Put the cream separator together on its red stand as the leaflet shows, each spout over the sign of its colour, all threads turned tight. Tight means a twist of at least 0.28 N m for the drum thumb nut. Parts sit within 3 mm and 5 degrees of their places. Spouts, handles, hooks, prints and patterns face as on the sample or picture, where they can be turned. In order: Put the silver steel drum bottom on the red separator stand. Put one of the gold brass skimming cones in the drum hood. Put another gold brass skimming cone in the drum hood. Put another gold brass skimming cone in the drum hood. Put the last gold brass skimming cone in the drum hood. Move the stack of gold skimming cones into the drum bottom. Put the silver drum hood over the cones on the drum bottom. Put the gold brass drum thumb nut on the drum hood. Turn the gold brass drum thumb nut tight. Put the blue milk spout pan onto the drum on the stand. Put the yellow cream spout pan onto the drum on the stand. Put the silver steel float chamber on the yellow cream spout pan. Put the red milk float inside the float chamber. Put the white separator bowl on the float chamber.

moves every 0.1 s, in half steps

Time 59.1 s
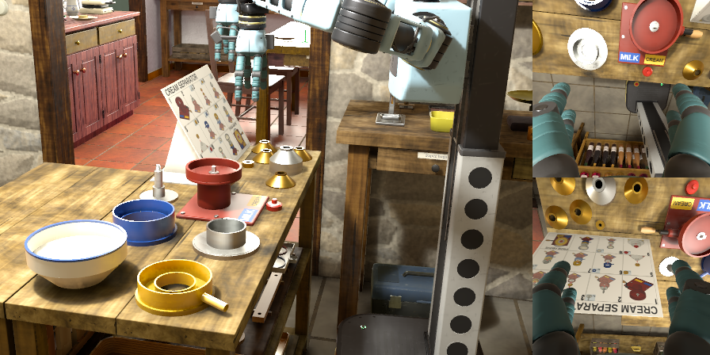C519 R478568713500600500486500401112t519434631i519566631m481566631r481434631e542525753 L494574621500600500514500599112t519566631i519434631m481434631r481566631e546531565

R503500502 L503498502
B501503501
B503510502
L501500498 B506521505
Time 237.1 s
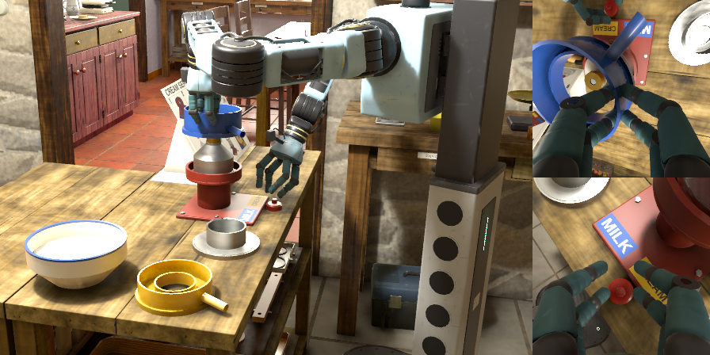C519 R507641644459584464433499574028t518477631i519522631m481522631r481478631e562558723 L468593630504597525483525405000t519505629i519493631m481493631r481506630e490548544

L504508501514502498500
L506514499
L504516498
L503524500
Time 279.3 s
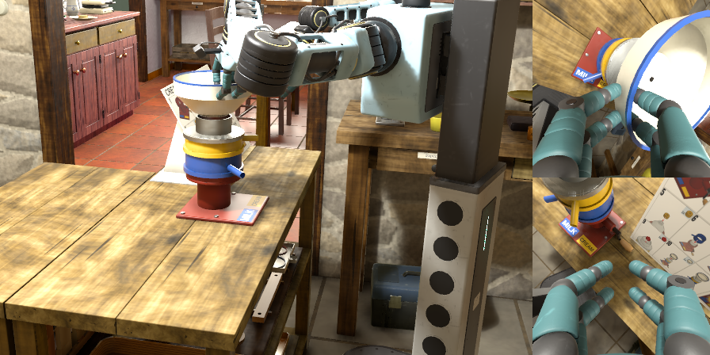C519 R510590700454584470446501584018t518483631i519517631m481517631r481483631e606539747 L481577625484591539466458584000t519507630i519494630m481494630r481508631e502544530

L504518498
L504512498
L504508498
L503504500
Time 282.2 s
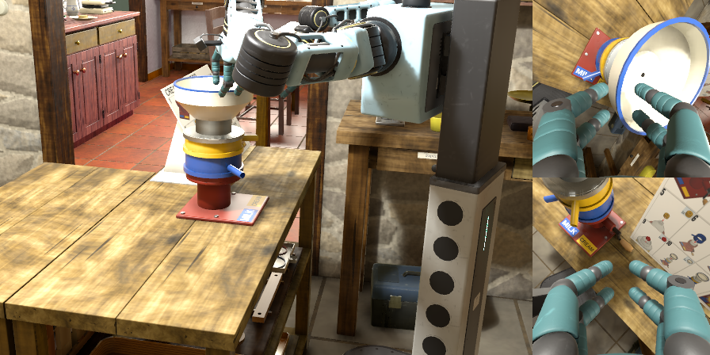C519 R510590700454584470446501584018t518483631i519517631m481517631r481483631e606539747 L481571625484591539466458584028t518522631i519478631m481478631r481522631e501544531

L496462458
L494470436
L492478423e572482449
L493484418e577486452
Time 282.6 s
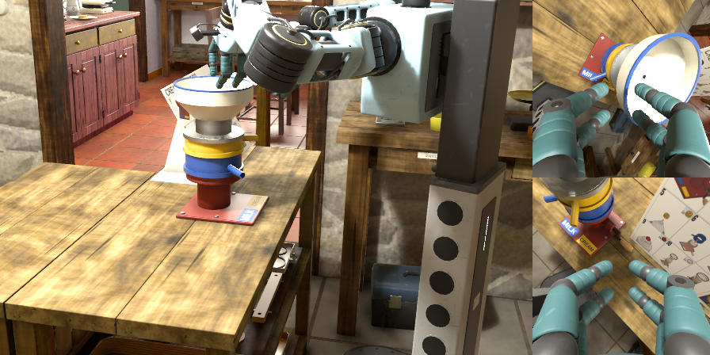C519 R510590700454584470446501584018t518483631i519517631m481517631r481483631e606539747 L479566616484590539466457584028t518523631i519478631m481478631r481522631e509541525

L493490428
L495494442
L497498460
hold
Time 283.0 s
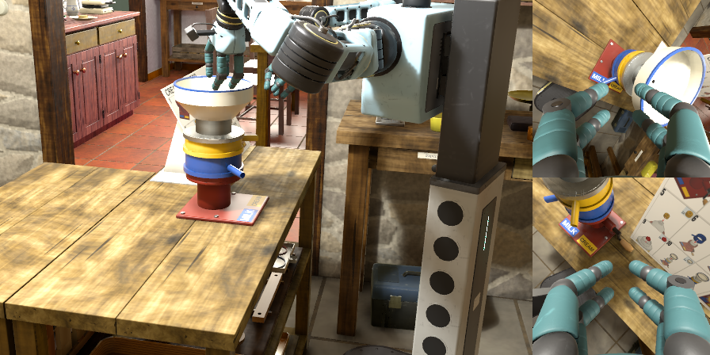C519 R510590700454584470446501584018t518483631i519517631m481517631r481483631e606539747 L478565606484590540466457584028t518522631i519478631m481478631r481522631e519540519

hold
hold
hold
hold
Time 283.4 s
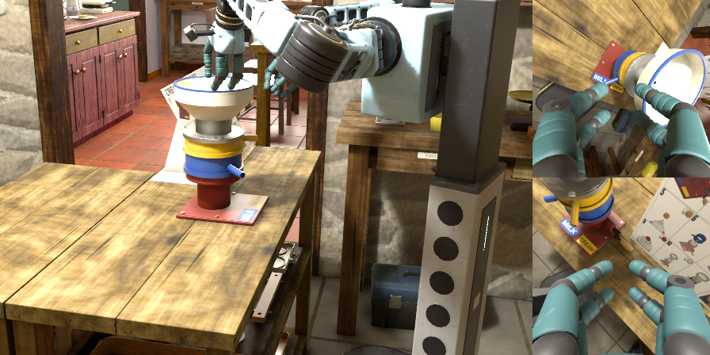C519 R510590700455584470446501584018t518483631i519517631m481517631r481483631e606539747 L478565605484590539466457584028t518522631i519478631m481478631r481522631e520539519

hold
hold
hold
hold
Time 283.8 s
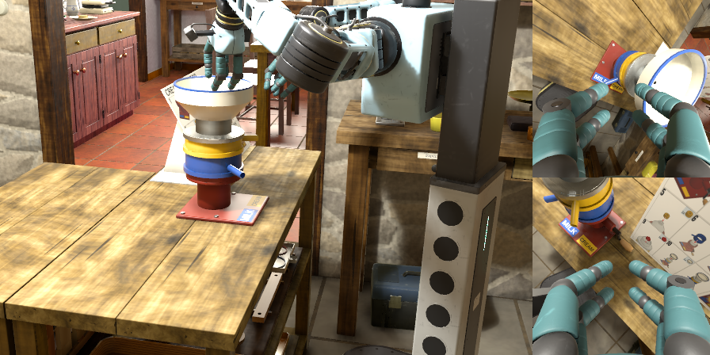C519 R510590700454584470446501584018t518483631i519517631m481517631r481483631e606539747 L478565605484591539466457584028t518522631i519478631m481478631r481522631e520539519

hold
hold
hold
hold
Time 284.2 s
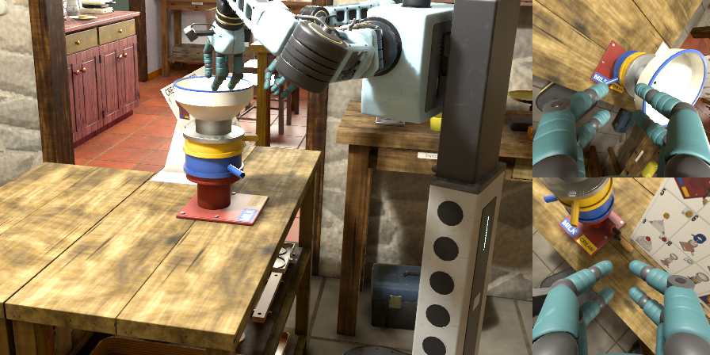C519 R510590700454584470446501584018t518483631i519517631m481517631r481483631e606539747 L478565605484591539466457584028t518522631i519478631m481478631r481522631e520539519

done
